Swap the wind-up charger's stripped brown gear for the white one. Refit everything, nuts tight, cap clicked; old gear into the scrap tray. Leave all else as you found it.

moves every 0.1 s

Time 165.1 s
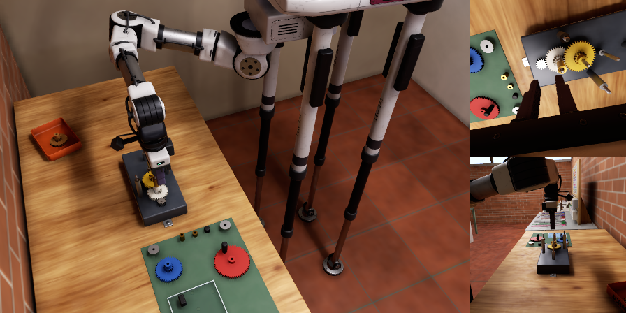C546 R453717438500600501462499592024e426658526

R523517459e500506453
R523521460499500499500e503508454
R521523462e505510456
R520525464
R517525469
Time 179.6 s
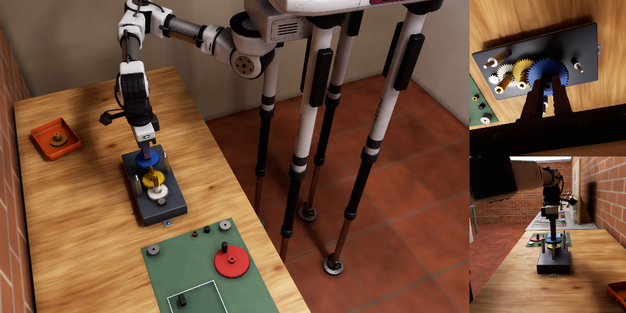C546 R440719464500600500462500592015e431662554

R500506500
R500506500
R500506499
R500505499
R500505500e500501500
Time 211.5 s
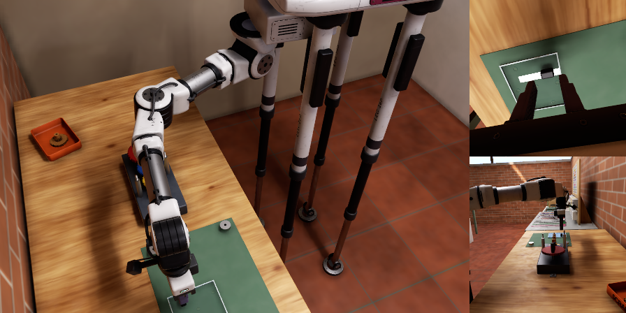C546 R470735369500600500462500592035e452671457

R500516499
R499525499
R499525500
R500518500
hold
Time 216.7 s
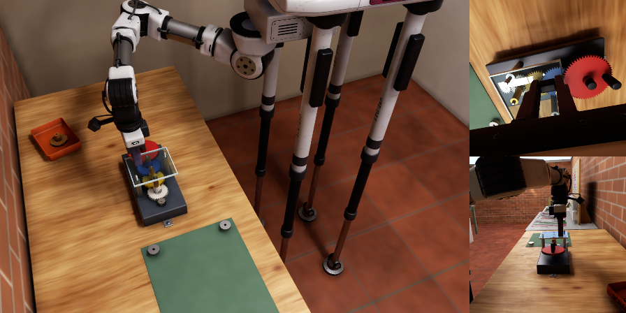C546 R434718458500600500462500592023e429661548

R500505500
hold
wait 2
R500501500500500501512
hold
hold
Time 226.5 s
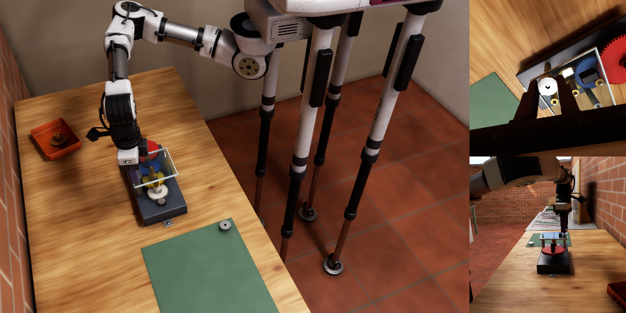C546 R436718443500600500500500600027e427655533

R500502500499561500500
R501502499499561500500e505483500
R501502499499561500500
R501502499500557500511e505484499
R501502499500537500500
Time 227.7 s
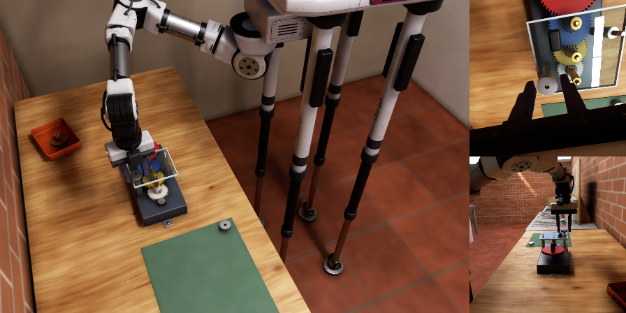C546 R436718443500600500589501545038e430645532

R499500500501475500500
R499500501501450500500e495514501
R499500500500438500500
R500499500500438500500e496514502
R500499500500438500500
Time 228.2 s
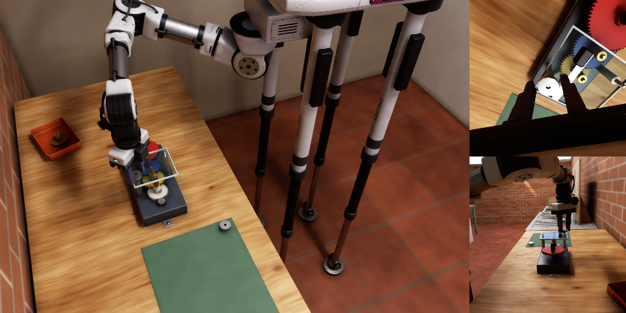C546 R436718443500600500541500591038e428652533

R499500500501438500500e497512499
R499500500501437500500
R500500500500437501500e497513500
R500500500500437500500
R500500501500438501500e498511500
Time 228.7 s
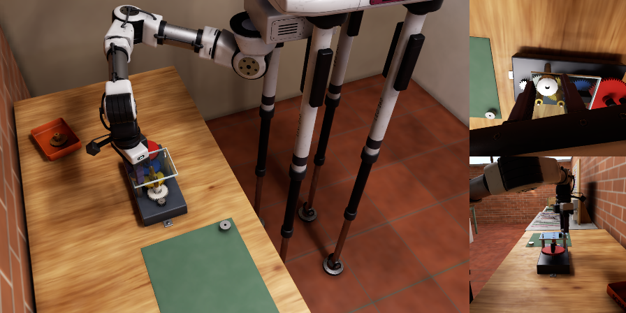C546 R436718444500600500427500568038e426659533

R500501500500438500500
R500500500500438501500e499508498
R500500500501437500500
R500500500501437501500e499507498
R500500500500438500500
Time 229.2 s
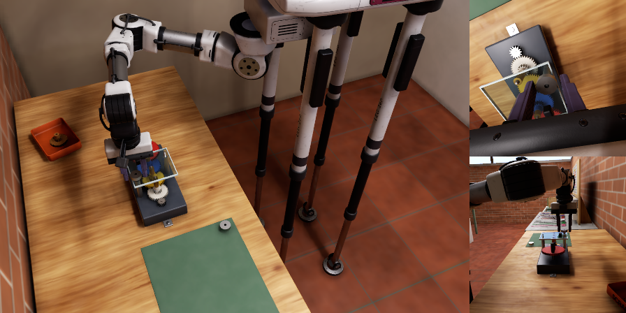C546 R436718444500600500407500464038e425664533

R500500500500438500500e499508499
R499500500500438501500
R500500500500437501500e499508500
R501500500501437500500
R500500500501438501500e499507500
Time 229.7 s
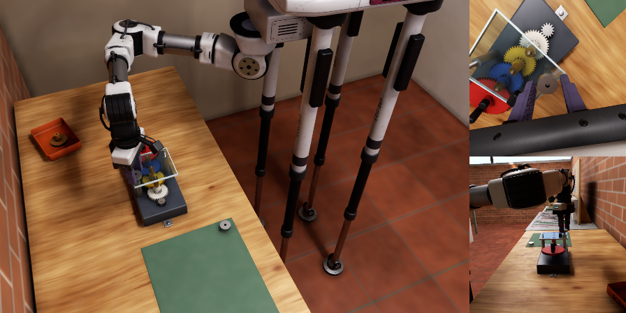C546 R436718444500600500493500400038e425669532

R500500500500438500500
R500500501500442500462e500504499
R500500500500462500500
hold
hold
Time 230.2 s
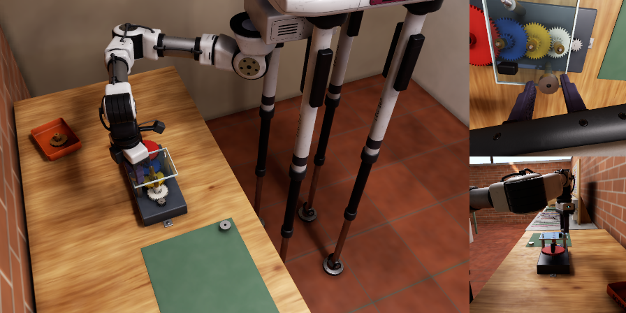C546 R436718444500600500565500424038e425671532

R500500500500500500500
hold
R499500501500504500500
R499500501500525500500
R499500501500548500500e501493501
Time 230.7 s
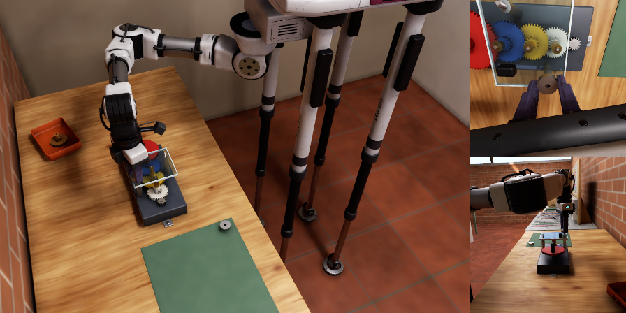C546 R436718443500600500555500416028e425671532

R499500501500561500500
R499500501500563500500e501491500
R499501501500563500500
R499501500500564500500e500492501
R499501500499564499500e501491502
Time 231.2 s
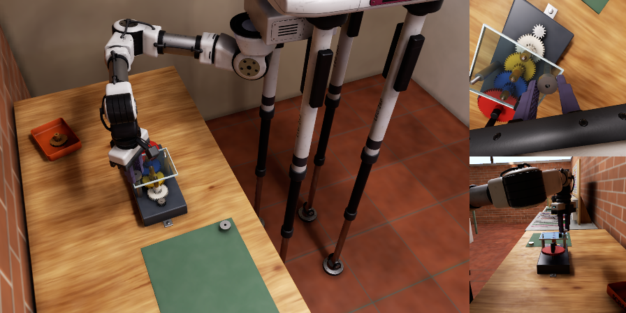C546 R436718444500600500450500413028e425667532

R499501500499563500500
R499501500500563500500e501492501
R499501500500564500500
R499501500500564500500e502488501
R499501500500563500500
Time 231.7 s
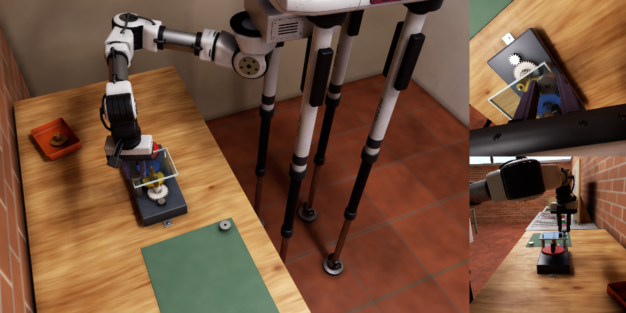C546 R436718444500600500400500508028e426663533

R499501500499563500500e503487501
R498501500499563500500
R498501500500563500500e502488501
R498501500500563500500
R498501500499563500500e503487501
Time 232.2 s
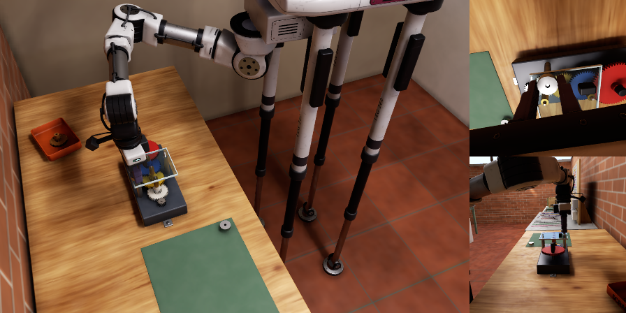C546 R436718444500600500464500593028e427657533

R498501500499563500500e504484501
R498501500500563500500
R498501500500563500500e504485499
R498501500500563500500
R499501501500559500510e506483499
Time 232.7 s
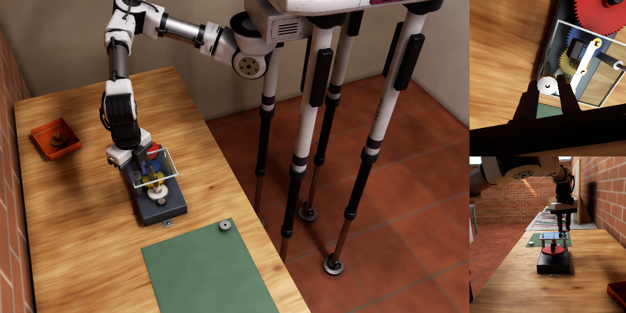C546 R436718443500600500560500580028e429649533

R499501501500539501500
hold
R499501501500503500500
hold
hold
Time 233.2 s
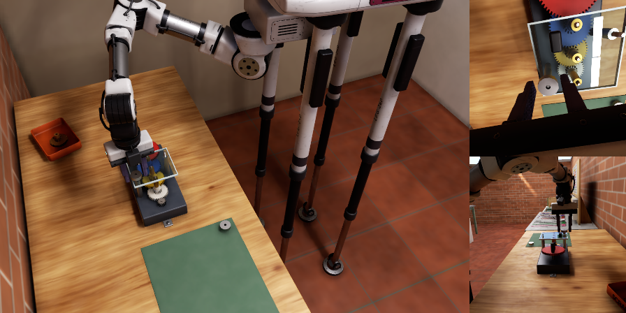C546 R436718444500600500589500545038e430646533

hold
hold
R500500500500475500500
R500500500500450501500e496512501
R500500500500438501500
R500500499500438500500e495516501
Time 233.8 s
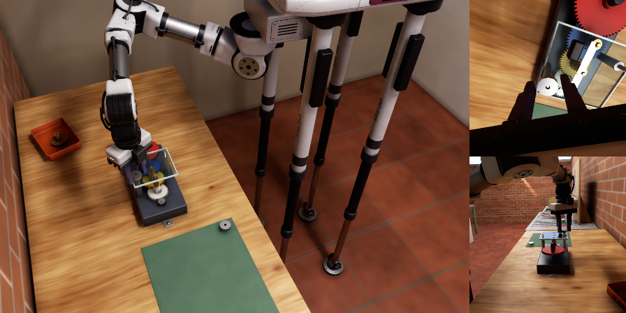C546 R436718444500600500551501586038e428650533

R500500500501438500500
R500500500501437501500e497512498
R500500500500437500500
R500500500500438500500e498511500
R500500500500438500500
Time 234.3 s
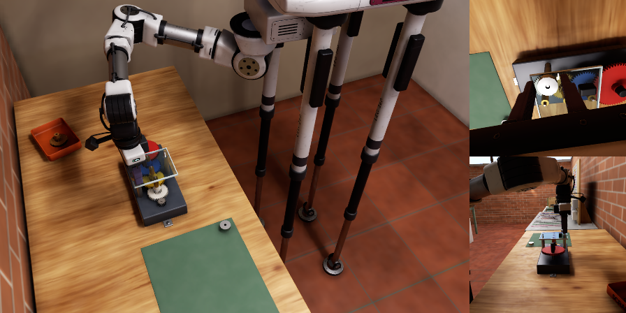C546 R436718443500600500445501583038e427658533

R500500500501437501500e497512499
R500500500500437501500e498511499
R500500500500438500500
R500500500501438500500e498511499
R499500500501438501500e499506497
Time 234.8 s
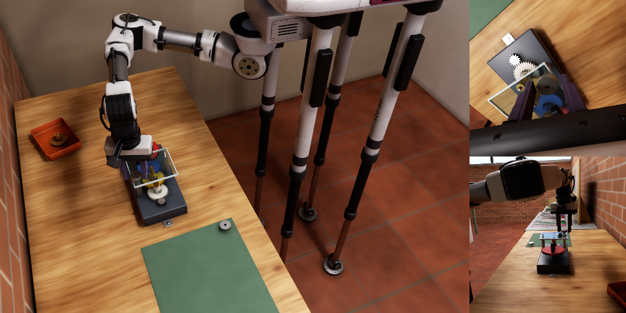C546 R436718444500600500401500486038e425664533

R500500500500438501500
R500500500500437500500e499509500
R500500500500437500500
R500501500500438500500e499508500
R500500500500438501500
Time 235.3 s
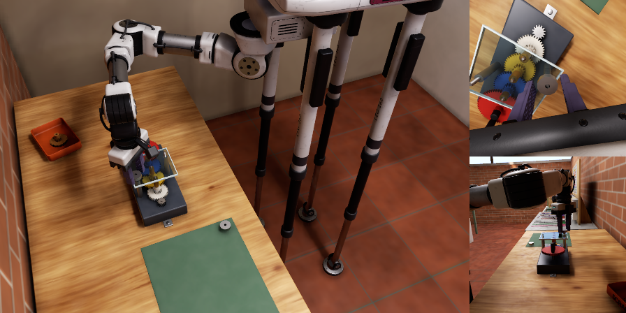C546 R436718443501600500470500405038e425669533

R499499500500437501500e500504497
R500500500501437501500
R500500500501442501462
R500500500500463500500e500502499
R500500500500485500500
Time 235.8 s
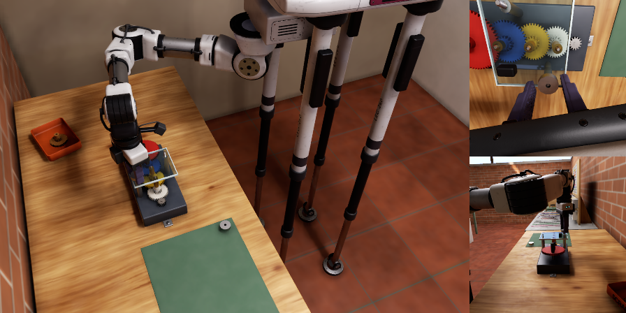C546 R436718443500600500563500423038e425672532

R500500500
R501500500500500500500
hold
R500500501500504500500
R500500501500525500500
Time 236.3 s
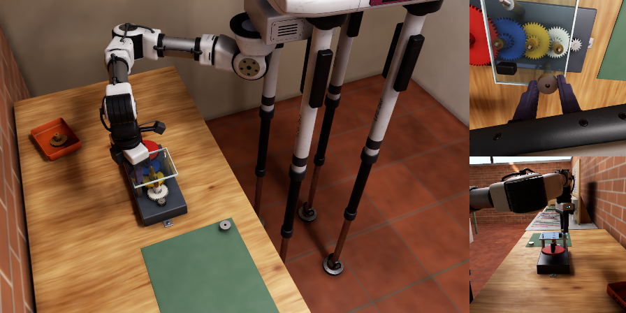C546 R436718443500600500565500424029e425671532

R500500501500548499500e500497501
R500501501500561499500
R500501500500563500500e500493502
R500501500499563500500e501492502
R500501500499562500500
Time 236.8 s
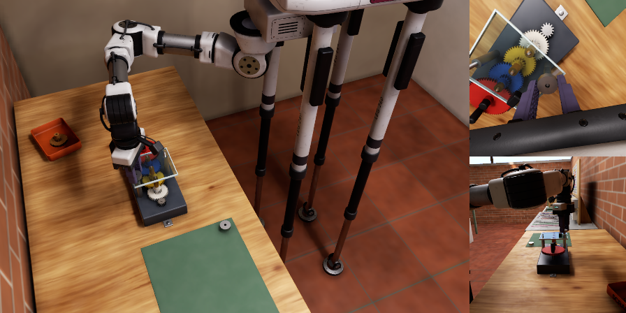C546 R436718444500600500470500405029e425668532

R500501500499562500500e501493502
R500501499499563500500
R500501499499563500500e501491502
R500501499499562500500e502488500
R500501499499562500500
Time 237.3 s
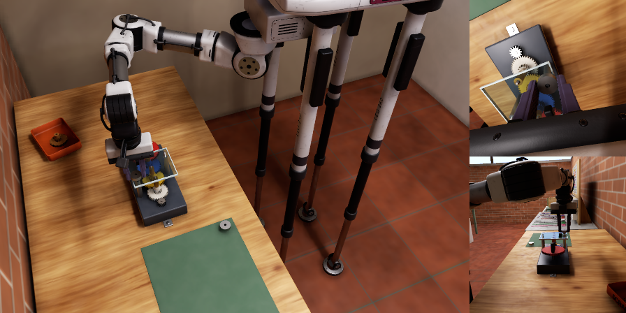C546 R436718444500600500401500486029e425664533

R499501499499563500500e502489500
R499501499499563500500
R499501499499563500500e502489501
R499501499499563500500
R499501499499562500500e503487500
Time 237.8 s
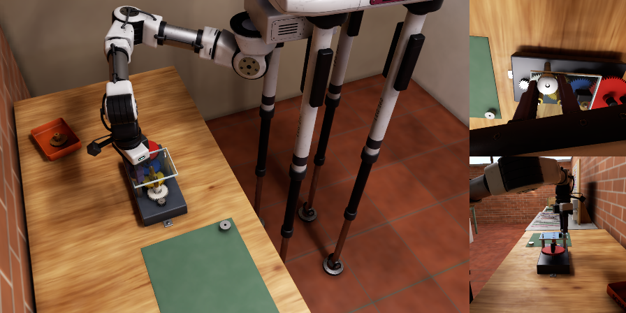C546 R436718444500600501445499583029e426658533

R499501499499562500500
R498501499499563500500e503487501
R498501499499563500500
R499501500499563500500e504486501
R499501500499562501500
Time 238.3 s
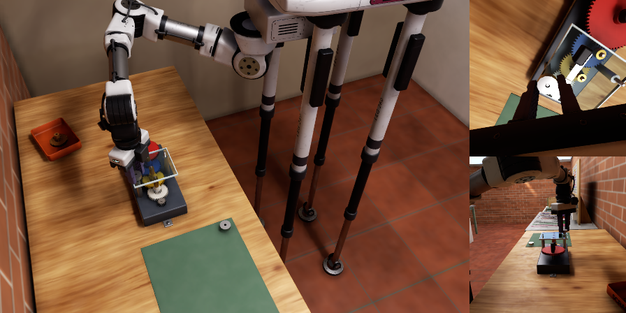C546 R436718443500600501541499591029e428651532

R499501500500558501510e505483500
R499501500500538501509
hold
hold
R500500501500500500500
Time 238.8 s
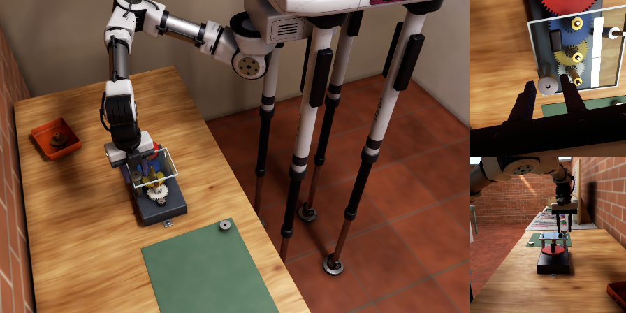C546 R436719443500600500589500545038e429647532

hold
R500500500
hold
hold
R500500500500475500500
R500500500500450500500e496513503
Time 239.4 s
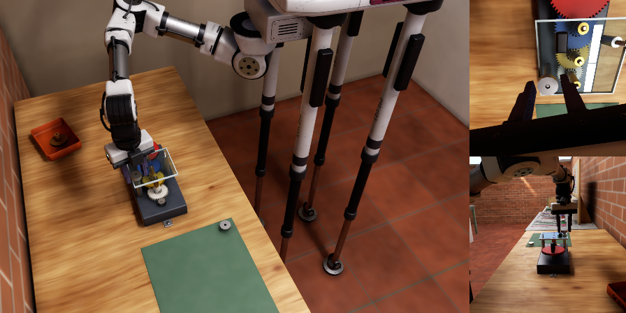C546 R436719443500600500576500564038e429648532

R499500500500438500500
R499499500500438501500e497512501
R500500500500438500500
R500500500500437500500e497513501
R500500500500437500500
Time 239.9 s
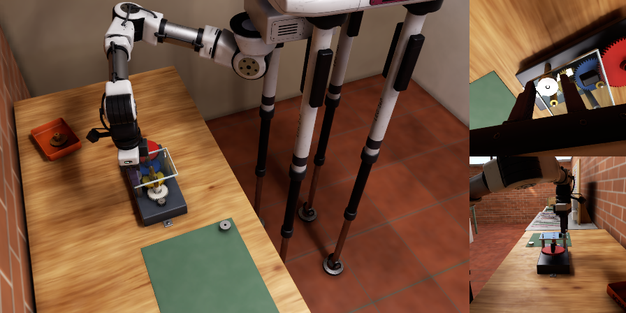C546 R436719444500600500475500597038e427656533

R500500500500438501500e498510500
R500500500500438501500
R500500500501437500500
R500500500501437500500e498510497
R499500500500438501500
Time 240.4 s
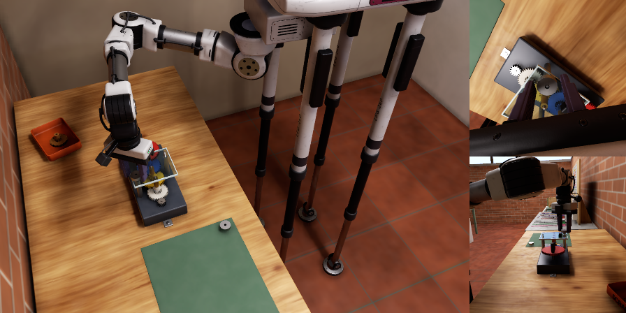C546 R436718443500600500402500519038e426662533

R500500500500438501500e499507499
R500501500501438500500
R500500500501437500500e499508497
R500500500500437500500
R500500500500438501500e499507500
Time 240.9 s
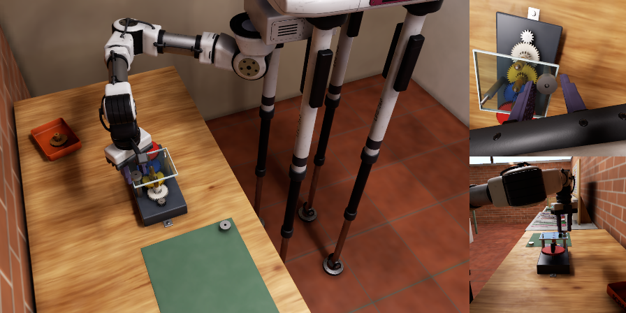C546 R436718443500600500432500427038e425667533

R500500500500438501500
R500500500500437501500e500505499
R500500500500437500500
R500500500501438500500e499507500
R500500500500442500462
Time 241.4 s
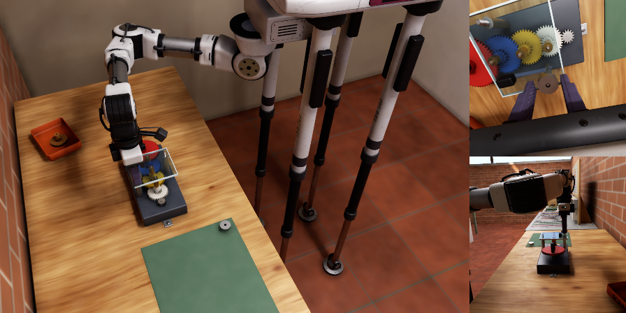C546 R436718443500600500546500411038e425671532

R500501500500463501500
R500501500500485500500
hold
hold
hold
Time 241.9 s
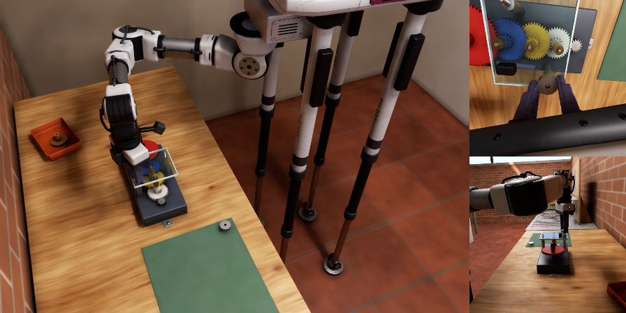C546 R436719443500600500565500424028e425673532

R499499501500505500500
R499499501500526500500e501492501
R499499501500548500500
R499499501500560500500
R500499500500563500500e500493501
